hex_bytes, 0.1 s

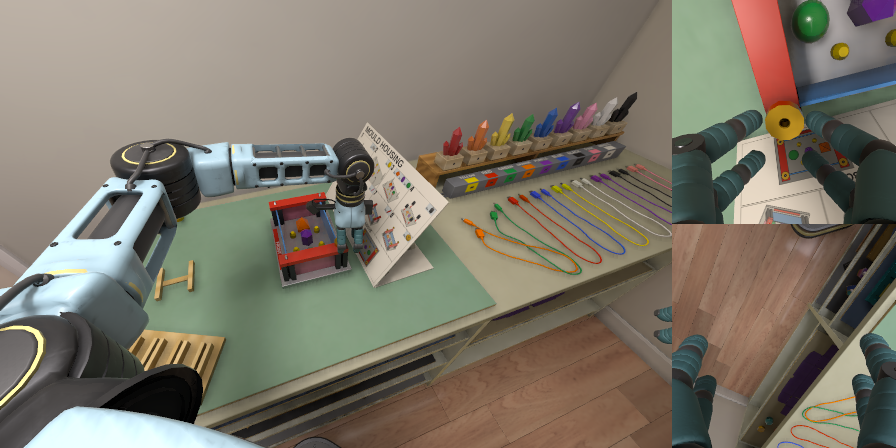R 473 328 104, 0 100 0, -76 0 65, 112, tips 19 -66 131, 19 66 131, -19 66 131, -19 -66 131. L 28 484 424, -1 100 0, -4 0 100, 32, tips 18 24 131, 19 -24 131, -19 -23 131, -19 23 131. Base. Head 27 45. Camera 602, 0 71 71, 100 0 0

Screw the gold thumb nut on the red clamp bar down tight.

80080080080080080000080080080080080080080080080080080080080783980180780952EB74800800800800800800800800800800800800800800800800800
